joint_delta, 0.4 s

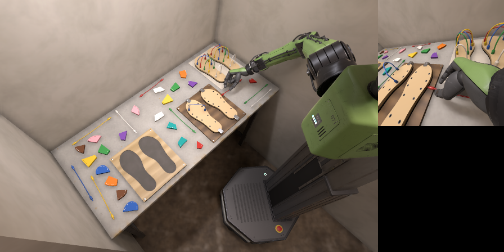R joints -40 52 59 33 120, 232 -530 47, 46 58 -67, 67 -72 -16, 9, tips 15 30 125, 15 64 126, 7 44 74, -10 41 66. Torso joints 847. Base. Camera 537 302 1105, -5 -49 -87, -100 8 1

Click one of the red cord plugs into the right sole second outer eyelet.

R508491494496491501t500500500i500500500m500500500r500500500 B500500500
